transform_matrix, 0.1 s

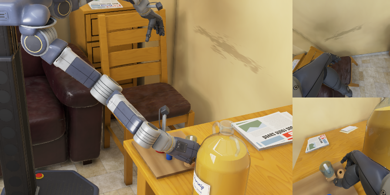R 619 -403 71, 25 66 -71, 93 -36 0, 36, tips 15 12 125, 15 82 126, 6 43 74, -10 40 66, -21 39 59. L 520 235 271, 3 -5 -100, -63 -77 2, 96, tips 15 12 123, 21 -106 124, 4 -106 125, -13 -107 122, -28 -104 102. Base. Camera 398 -1660 950, 4 88 -47, 100 -3 2
right matrix: 0.255 0.934 0.252 0.619 0.661 -0.358 0.660 -0.403 0.706 -0.002 -0.708 0.071; gripper: 0.036; thumb: 0.015 0.012 0.125; index: 0.015 0.082 0.126; middle: 0.006 0.043 0.074; ring: -0.010 0.040 0.066; little: -0.021 0.039 0.059
left matrix: 0.774 -0.633 0.029 0.520 -0.631 -0.774 -0.048 0.235 0.053 0.019 -0.998 0.271; gripper: 0.096; thumb: 0.015 0.012 0.123; index: 0.021 -0.106 0.124; middle: 0.004 -0.106 0.125; ring: -0.013 -0.107 0.122; little: -0.028 -0.104 0.102
base: 0.000 0.000 0.000

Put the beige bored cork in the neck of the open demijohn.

right matrix: 0.255 0.934 0.251 0.620 0.660 -0.358 0.660 -0.403 0.706 -0.002 -0.708 0.057; gripper: 0.021; thumb: 0.015 0.021 0.124; index: 0.015 0.076 0.125; middle: 0.006 0.044 0.074; little: -0.021 0.040 0.059
left matrix: 0.774 -0.633 0.031 0.520 -0.631 -0.774 -0.048 0.235 0.054 0.018 -0.998 0.271
